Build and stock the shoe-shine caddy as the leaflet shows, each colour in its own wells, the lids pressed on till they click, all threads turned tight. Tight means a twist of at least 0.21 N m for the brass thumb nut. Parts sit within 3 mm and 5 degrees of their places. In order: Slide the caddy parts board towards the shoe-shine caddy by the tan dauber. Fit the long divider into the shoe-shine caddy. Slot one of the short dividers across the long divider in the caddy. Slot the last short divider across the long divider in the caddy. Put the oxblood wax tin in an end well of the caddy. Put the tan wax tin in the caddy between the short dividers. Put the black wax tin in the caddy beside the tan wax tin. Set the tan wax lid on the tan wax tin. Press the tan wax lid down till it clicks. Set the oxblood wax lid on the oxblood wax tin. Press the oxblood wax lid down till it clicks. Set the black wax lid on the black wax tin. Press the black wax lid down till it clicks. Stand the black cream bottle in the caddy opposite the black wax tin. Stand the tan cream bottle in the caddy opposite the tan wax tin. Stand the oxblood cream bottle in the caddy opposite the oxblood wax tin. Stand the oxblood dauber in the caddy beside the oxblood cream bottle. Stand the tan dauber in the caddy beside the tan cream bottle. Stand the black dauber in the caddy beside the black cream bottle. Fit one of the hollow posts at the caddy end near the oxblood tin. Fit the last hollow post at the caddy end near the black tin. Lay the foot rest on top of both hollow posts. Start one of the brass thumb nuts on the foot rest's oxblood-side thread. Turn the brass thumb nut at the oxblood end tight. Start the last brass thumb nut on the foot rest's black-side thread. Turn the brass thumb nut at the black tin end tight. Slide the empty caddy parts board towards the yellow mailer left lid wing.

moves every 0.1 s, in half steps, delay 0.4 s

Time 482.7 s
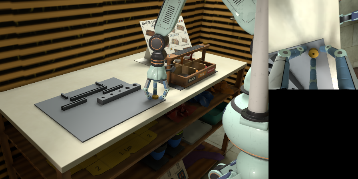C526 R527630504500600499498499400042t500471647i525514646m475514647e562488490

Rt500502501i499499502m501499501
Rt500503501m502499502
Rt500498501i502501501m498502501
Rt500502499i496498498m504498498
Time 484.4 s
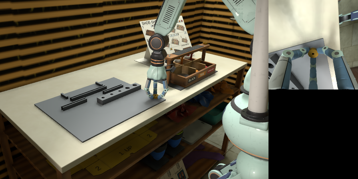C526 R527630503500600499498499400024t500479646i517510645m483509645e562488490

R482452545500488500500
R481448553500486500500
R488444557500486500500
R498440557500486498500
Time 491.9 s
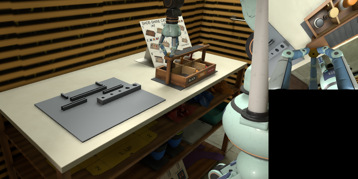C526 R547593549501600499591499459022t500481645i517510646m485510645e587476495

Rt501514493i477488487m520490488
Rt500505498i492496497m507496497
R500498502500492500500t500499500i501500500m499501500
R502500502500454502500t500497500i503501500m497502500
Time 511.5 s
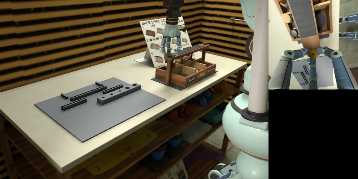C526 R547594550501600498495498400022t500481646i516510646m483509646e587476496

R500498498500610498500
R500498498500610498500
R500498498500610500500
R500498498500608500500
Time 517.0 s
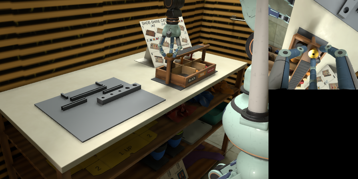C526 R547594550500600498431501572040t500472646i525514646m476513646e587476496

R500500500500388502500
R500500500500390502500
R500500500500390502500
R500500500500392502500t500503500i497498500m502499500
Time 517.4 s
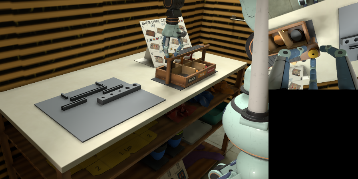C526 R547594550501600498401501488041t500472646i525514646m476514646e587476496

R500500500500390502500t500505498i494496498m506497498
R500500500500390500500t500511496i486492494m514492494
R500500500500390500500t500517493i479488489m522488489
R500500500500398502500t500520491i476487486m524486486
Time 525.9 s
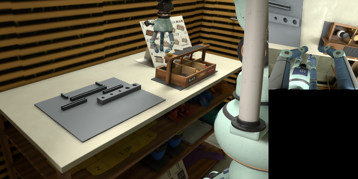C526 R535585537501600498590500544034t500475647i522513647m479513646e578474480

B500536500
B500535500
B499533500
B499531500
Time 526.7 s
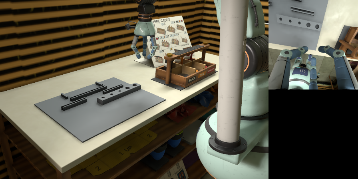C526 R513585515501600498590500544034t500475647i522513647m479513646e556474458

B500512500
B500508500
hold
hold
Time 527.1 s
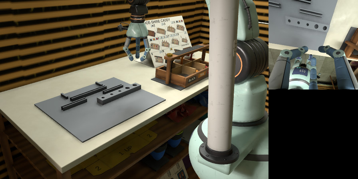C526 R505585507501600498590500544034t500475647i522513647m479513646e548474449

hold
R490504498500490500500t500489500i509505500m490505501
R478508496500480500500t500482500i515509500m484508501
R476514495500470500500
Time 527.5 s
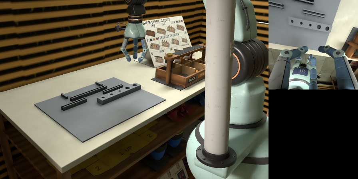C526 R503585504501600498590500544034t500475647i522513647m479513646e545474447

R478520496502464500500m491505500
R478522496502462500500
R479522494500462500500
R480522496500464500500
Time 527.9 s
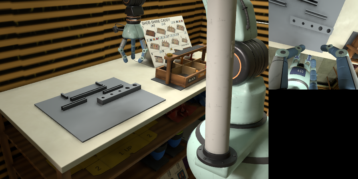C526 R501586504501600498586500550050t500466647i528516647m472516647e544474447

R480522496502464500500
R480522496502464500500
R480522496502464500500
R480522496500462500500
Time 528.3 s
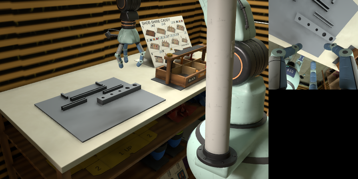C526 R496591503502600499569499572070t500457647i537522647m463521647e541477449

R480524496500462500500
R480524496502464500500
R480522496502464500500
R480522496500464500500
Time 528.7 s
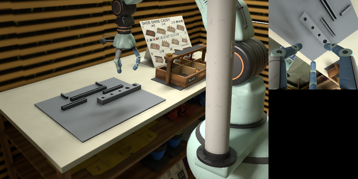C526 R491596502502600501543499590070t500457647i537522647m463521647e537479451

R478522496500462502500
R478524496500462502500
R480522496502464500500
R480522496502464500500
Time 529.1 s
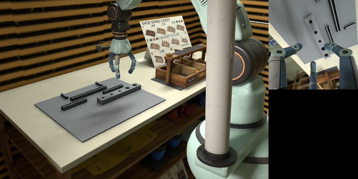C526 R487601501501600502516498599070t500457647i537522647m463521647e534482452

R481522494500464502500
R480522496500464502500
R480524496502462500500
R480524496502462500500
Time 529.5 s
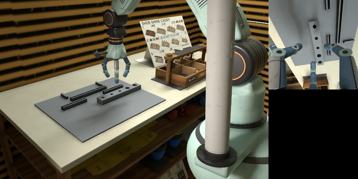C526 R482606500500600502488498599070t500457647i537522647m463521647e530485454

R480522496500464502500
R480522496500464502500
R480522496500464500500
R480524496500466500500
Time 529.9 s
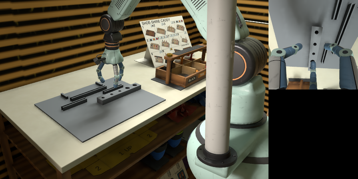C526 R479611499499600503463497593070t500457647i537522647m463521647e526488455

R478522496502470502500
R482520496502482500500
R486516497500494500500
R492508498
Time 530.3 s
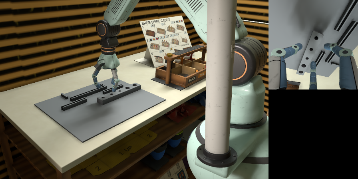C526 R474616498498600502439497579070t500457647i537522647m463521647e523492457

R498502500
R500500500
hold
hold
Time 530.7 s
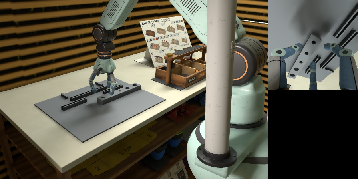C526 R470620497498600502428497569070t500457647i537522647m463521647e519495458

R500512500
R500526500
R500532498
R500530498
R500524500
R500518500
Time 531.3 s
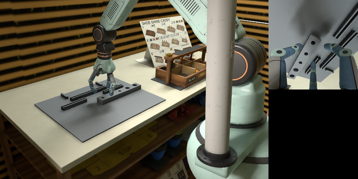C526 R470621497497600502428497570070t500457647i537522647m463521647e519496458

R500510500
hold
hold
Rt500505500i495497500m505497500
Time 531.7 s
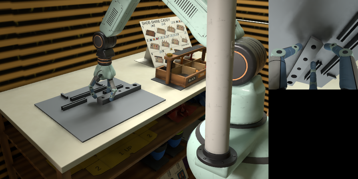C526 R470627497497600502428497570070t500457647i537522647m463521647e516499460

hold
Rt500505500
Rt500505500i495497500m505497500
Rt500505500i495497500m505497500
Rt500505500i495497500m505497500
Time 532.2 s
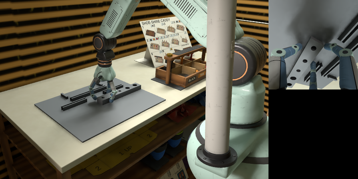C526 R470629497497600502428497570069t500458647i536521647m463521647e516500460

Rt500500499i495496500m505497500
Ri495496499m501500499
Ri494496499m500500499
Ri494496499
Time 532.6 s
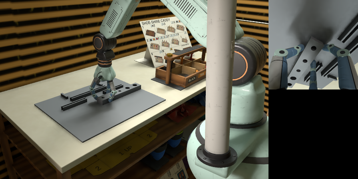C526 R470629497497600502428497570055t500464647i530518647m469517647e516500460

Rt500499500
Ri495495499
Ri495495499
Ri495495499
Ri495495499
Ri494495499
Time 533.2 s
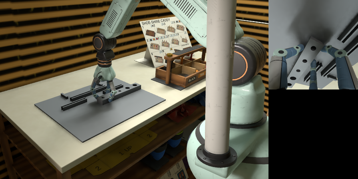C526 R470629497497600502428497570051t500462646i524516647m471517646e516500460

hold
Ri494494499
Ri494494498
Ri493493498
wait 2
Ri494494498
Rt500500501
Ri494494499
Ri494494499
Rt500500499
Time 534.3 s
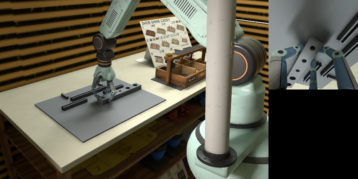C526 R470629497497600502428497570048t500461646i519514648m471517646e516500460

Rt500501499i493493498
Ri492493498
Rt500501500
Ri492493498
Rt500501500i492492498
Rt500501500
Ri492492497
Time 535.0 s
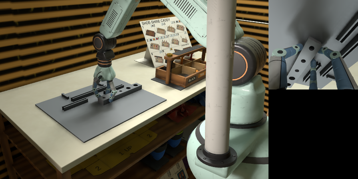C526 R470629497497600502428497570046t500459647i515512649m471517646e516500460

Rt500503499i493492495m503498499
Rt500509498i487489491m509494497
Rt500515496i482486487m515491494
Rt500516497i481485487m514491495
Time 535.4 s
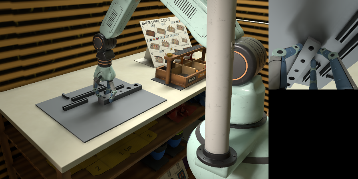C526 R470629497497600502428497570045t500458647i512511649m471517646e516500460

Rt500516496
Ri487485490m504497499
hold
Ri490484491m502497499
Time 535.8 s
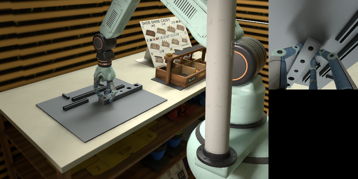C526 R470629497497600502428497570036t500458646i507510647m479512644e516500460

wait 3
R500498500i491483491m501496499
hold
hold
R493498503
R486498507
R477498512i492483491m501496499
R470498514
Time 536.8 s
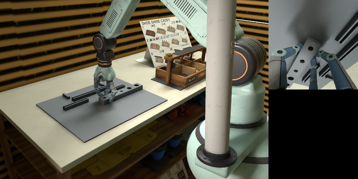C526 R470629497497600502428497569030t500459646i502509646m484510643e516500460

R466498517
R459498522i493483492
R452498525
R447498528
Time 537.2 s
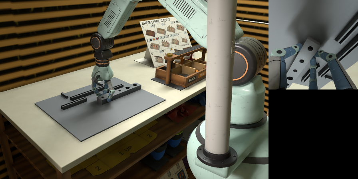C526 R467629499497600502428497569030t500458646i502508646m484509643e515502461

R445498529i495482492
R443498529
R443498529502502502500
R445498528
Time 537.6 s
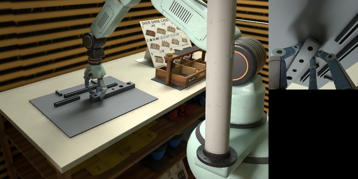C526 R457629504498600502428497570030t500457646i502508646m483508643e511508462

R452498527
R454498523
R459498520i496482492m501498499
R466498517
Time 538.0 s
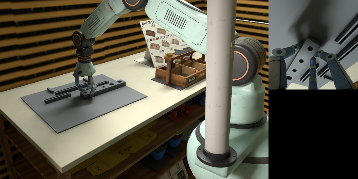C526 R446629510497600502429497570030t500457646i502508646m483508643e506518465

R470496516
R475496513
R482498509
R489498506
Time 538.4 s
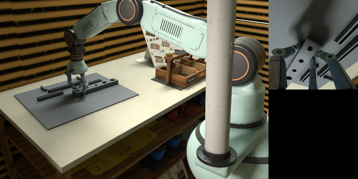C526 R436629515497600502429497570030t500457646i502507646m483508643e502530466

hold
R498498502500500500500
hold
hold
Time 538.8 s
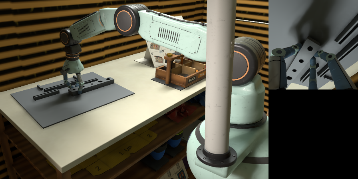C526 R431629518497600502429497570030t500457646i502507646m483508643e500539467

Rt500513497i495489494m500498499
Rt500505500i499496499m500499500
Rt500499500i501500500m499501500
Rt500497500i503501500m497502500
Rt500495500i505502500m495502501
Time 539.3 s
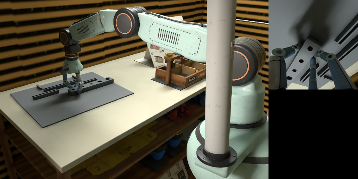C526 R430629518497600502429497570031t500457646i502508646m483508643e499541467

Rt500487500i526510500m484510503
Rt500490500i537516498m484510503
Rt500497500i530512500m487509503
Rt500505500i516506500m493505501
Rt500509500m496503501
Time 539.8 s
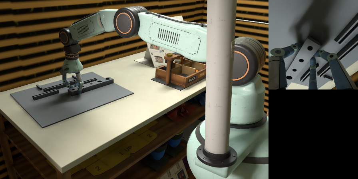C526 R430629518497600502429496570036t500454647i504510646m481510643e499541467

Rt500510500
hold
hold
hold
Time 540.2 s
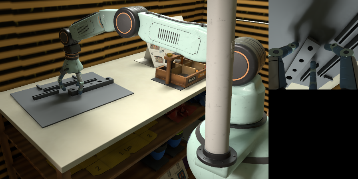C526 R430629518497600502429496570074t500448647i537522646m465520646e499541467

R500496500t500502500
R500482500
R500466500
R500448500t500503499
R501434496t500502500
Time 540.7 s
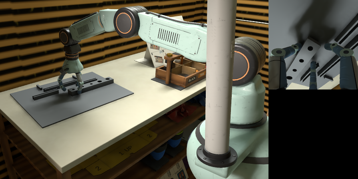C526 R430629518497600502429496570071t500455647i537522646m463521647e499541467

R504424482t500500499
R507422465t500504500i496497500m504498500
R512436443
R516452424
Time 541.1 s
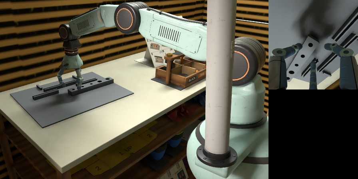C526 R430622518497600502429496570070t500457647i537522646m463521647e500536467

R519470410t500504499i494496499m507496498
R520484402t500501500i500500501m501499499
R521490400i500500501
R521492396t500499501m498502501
